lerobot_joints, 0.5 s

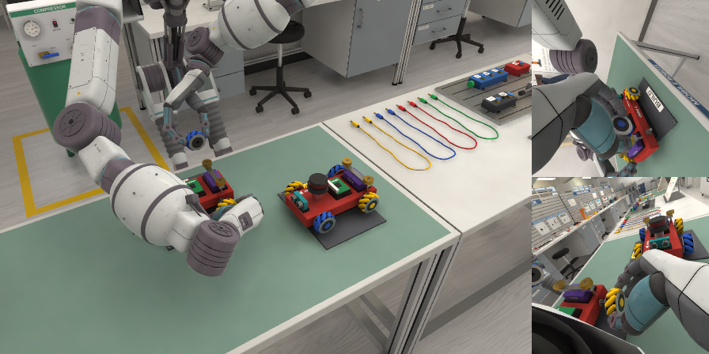R joints 82 28 -58 55 114 -109 -43, 679 -166 49, -79 1 -62, 2 100 0, 45, tips 23 25 153, 34 92 155, 8 88 154. L joints 131 9 -126 140 12 -67 57, 457 -156 143, 69 0 -72, 0 100 0, 42, tips 21 -26 153, 34 -84 154, 8 -94 155. Torso joints 455. Base. Camera 1369 -455 780, -67 38 -64, 50 86 -1
{"right_j1.pos": 82.0, "right_j2.pos": 27.6, "right_j3.pos": -57.6, "right_j4.pos": 54.6, "right_j5.pos": 113.8, "right_j6.pos": -108.6, "right_j7.pos": -43.1, "right_grip.pos": 38, "right_thumb_x.pos": 22.9, "right_thumb_y.pos": 24.6, "right_thumb_z.pos": 152.9, "right_index_x.pos": 34.1, "right_index_y.pos": 91.8, "right_index_z.pos": 155.0, "right_middle_x.pos": 8.5, "right_middle_y.pos": 88.2, "right_middle_z.pos": 153.8, "left_j1.pos": 131.3, "left_j2.pos": 9.0, "left_j3.pos": -125.7, "left_j4.pos": 140.2, "left_j5.pos": 12.0, "left_j6.pos": -67.4, "left_j7.pos": 57.1, "left_grip.pos": 36, "left_thumb_x.pos": 21.0, "left_thumb_y.pos": -26.2, "left_thumb_z.pos": 152.7, "left_index_x.pos": 33.8, "left_index_y.pos": -84.4, "left_index_z.pos": 154.1, "left_middle_x.pos": 8.4, "left_middle_y.pos": -93.6, "left_middle_z.pos": 155.1, "t1.pos": 455.4, "forward.pos": 0.0, "left.pos": 0.0, "turn_left.pos": 0.0}

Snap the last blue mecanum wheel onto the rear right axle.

{"right_j1.pos": 82.2, "right_j2.pos": 27.9, "right_j3.pos": -57.5, "right_j4.pos": 55.4, "right_j5.pos": 114.0, "right_j6.pos": -108.7, "right_j7.pos": -42.6, "right_grip.pos": 25, "right_thumb_x.pos": 29.1, "right_thumb_y.pos": 71.4, "right_thumb_z.pos": 136.0, "right_index_x.pos": 30.3, "right_index_y.pos": 62.4, "right_index_z.pos": 146.8, "right_middle_x.pos": 7.8, "right_middle_y.pos": 67.9, "right_middle_z.pos": 145.6, "left_j1.pos": 118.1, "left_j2.pos": 10.1, "left_j3.pos": -129.7, "left_j4.pos": 133.8, "left_j5.pos": 0.6, "left_j6.pos": -68.0, "left_j7.pos": 52.2, "left_grip.pos": 23, "left_thumb_x.pos": 22.6, "left_thumb_y.pos": -71.1, "left_thumb_z.pos": 136.8, "left_index_x.pos": 30.8, "left_index_y.pos": -64.0, "left_index_z.pos": 147.6, "left_middle_x.pos": 8.4, "left_middle_y.pos": -63.6, "left_middle_z.pos": 144.1, "t1.pos": 451.6, "forward.pos": -0.1, "left.pos": -0.1, "turn_left.pos": 0.0}
